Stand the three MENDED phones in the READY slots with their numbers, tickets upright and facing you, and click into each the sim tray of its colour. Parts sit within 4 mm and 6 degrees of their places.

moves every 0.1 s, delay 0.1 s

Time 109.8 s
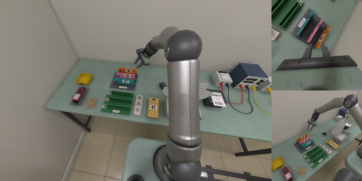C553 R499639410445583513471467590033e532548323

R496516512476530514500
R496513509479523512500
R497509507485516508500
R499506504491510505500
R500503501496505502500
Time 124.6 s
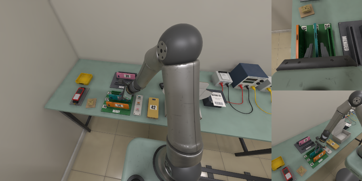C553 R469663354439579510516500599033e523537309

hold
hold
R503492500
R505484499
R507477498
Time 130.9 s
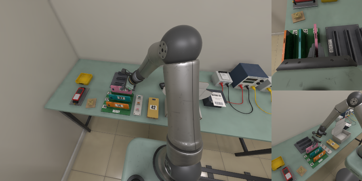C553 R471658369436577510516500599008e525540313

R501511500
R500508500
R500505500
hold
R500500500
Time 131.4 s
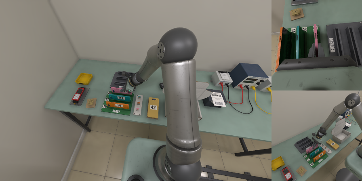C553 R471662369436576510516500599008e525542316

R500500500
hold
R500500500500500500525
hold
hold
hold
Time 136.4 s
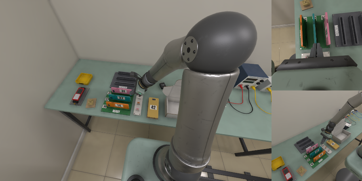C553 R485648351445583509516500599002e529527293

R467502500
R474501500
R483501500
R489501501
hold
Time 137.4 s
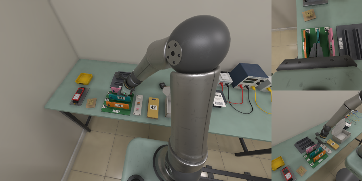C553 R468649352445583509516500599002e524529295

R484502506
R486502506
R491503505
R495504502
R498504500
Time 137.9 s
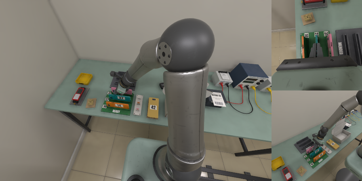C553 R462650355445583509516500599002e521531299

R500505500
R500505500
R500505500
R500503500
hold
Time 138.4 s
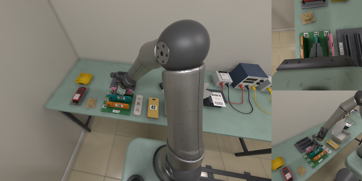C553 R462653355445583509516500599002e521532300

hold
R500505500
R500508500
R500506500
R500503500500500500520
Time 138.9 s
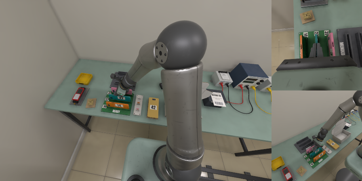C553 R462655355445583509516500599002e520533302

hold
hold
hold
R500498500
R499491503
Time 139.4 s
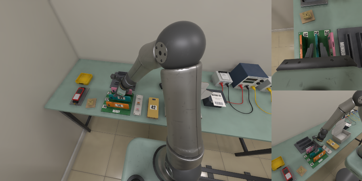C553 R462655355445583509516500599022e520534302

R497485506
R496488508
R495495509
R497504506
R499511502
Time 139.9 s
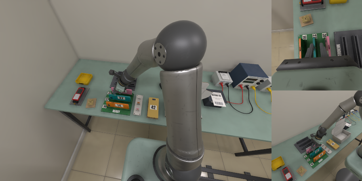C553 R460651359445583509516500599022e519533301

R500513500
R501512500
R500513499e496506508
R500513500
R500509500
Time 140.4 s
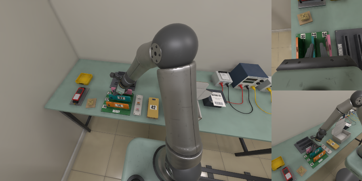C553 R460656359444583509516500599022e518536306

hold
R500509499
hold
R500508500
R500500500
R502492499
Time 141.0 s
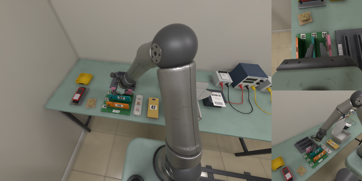C553 R460656359444583509516500599022e519536305

R516485496501500500500
R532485492501500501500
R542492488500500502500
R545499485500500503500
R546503485500500504500
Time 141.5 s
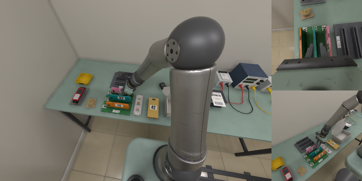C553 R478651353442581510517500599022e528530298

R545505486500500504500
R542511487
R539516489
R532518492
R523516494
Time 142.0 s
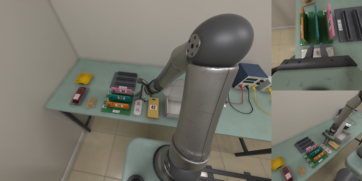C553 R500657346439579510517500599022e538530300

R515512496
R509508498
hold
hold
R500500500
hold
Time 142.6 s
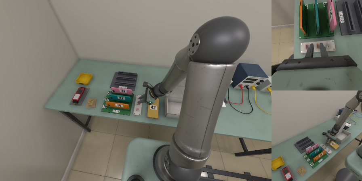C553 R504661345439579510517500599022e540532303

R500501500
R498506500
R496512501
R497515501
R499515500
R500510500
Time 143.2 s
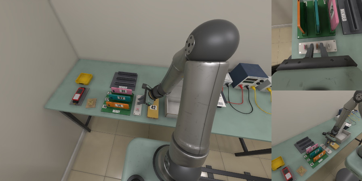C553 R503667346439579510517500599022e540536309

R500505500
R500502500
hold
hold
R500500500500500500478
hold
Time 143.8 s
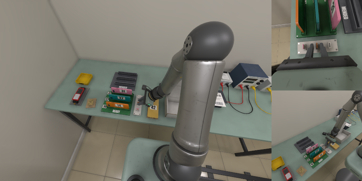C553 R503669346439579510517500599022e540537310

hold
hold
hold
hold
R500492500
R499483500
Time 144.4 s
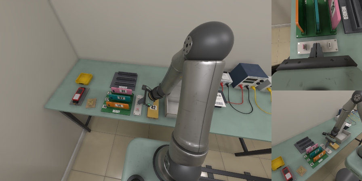C553 R503667345439579510517500599002e540536309

R495475496
R489469491
R480467485
R471470482
R463479483
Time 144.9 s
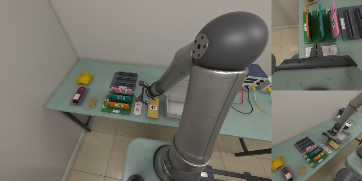C553 R494651340439579510517500599002e536526290

R459487488
R457495493
R459500497
R465502499
R473502500
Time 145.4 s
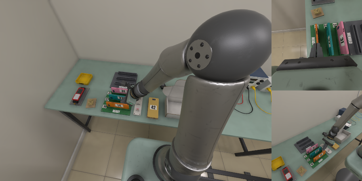C553 R472648336439579510517501599002e529525288

R482501500
R489500500
hold
hold
hold
hold
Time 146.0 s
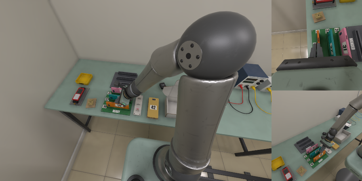C553 R467649336439579510517500599002e527526289

R494500503
R487501506
R484502507
R486502506
R491503504501500500500
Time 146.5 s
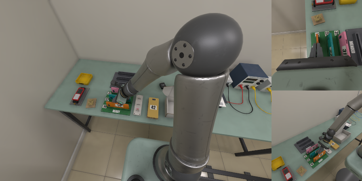C553 R461649339439579510517501599002e525528293

R495504502
R498504501
R500505501
R500505500
R500505500e496502502
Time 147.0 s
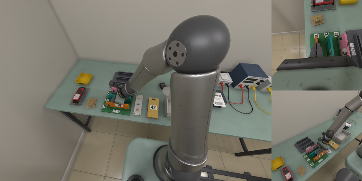C553 R459652340439579510517500599002e524529295

hold
hold
hold
R500504500
R500508500
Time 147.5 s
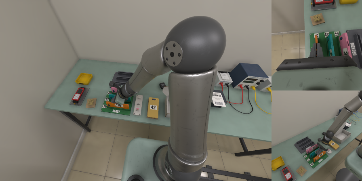C553 R459653340439579510517500599002e523530296

R500507500
R500503500500500500520
hold
R500501500
hold
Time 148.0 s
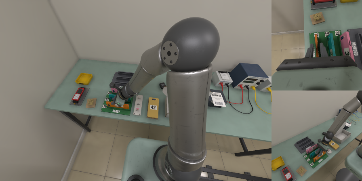C553 R459655340439579510517500599022e523530298

R500499500
R499491502
R498485505
R497488508
R496495510
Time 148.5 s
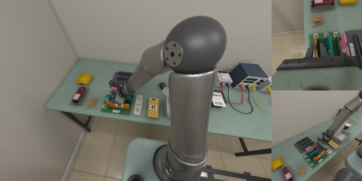C553 R459651342439579510517500599022e523529295

R497504506
R499510502
R500513500
R500513500
R500513500
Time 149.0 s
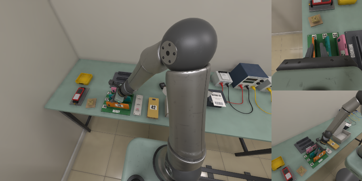C553 R458655344439579510517500599022e522532300

R500513500
R500510499
hold
hold
R500501500
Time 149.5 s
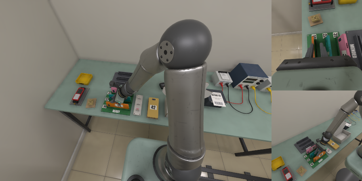C553 R458656344438578510517500599021e522533302

R503492499
R516485496
R532485493
R542492491
R545499490
